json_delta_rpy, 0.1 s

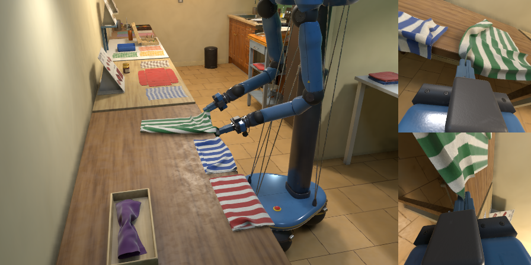R 451 -154 830, 89 0 -46, 46 0 89, 5. L 421 89 801, 97 5 -24, 7 -99 9, 2. Base. Camera 846 1639 1540, -18 -89 -42, -98 20 -2

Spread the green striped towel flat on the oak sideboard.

{"right": {"position": {"x": 0.0, "y": 0.0, "z": 1.8}, "grip": 0.00}, "left": {"position": {"x": -0.6, "y": 1.9, "z": 5.0}, "rotation": {"roll": -3.2, "pitch": 0.4, "yaw": 0.2}, "grip": 0.00}}
